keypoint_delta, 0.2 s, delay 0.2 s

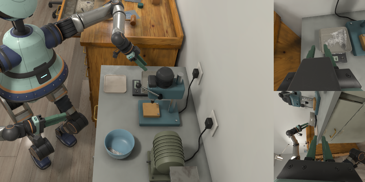R -274 1019 731, 80 22 56, -17 98 -14, 16. L 106 970 1050, 64 77 3, 3 1 -100, 30. Camera 1075, 5 74 67, 100 -7 0

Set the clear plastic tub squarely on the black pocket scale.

R500500500 L511514500500499497499502497
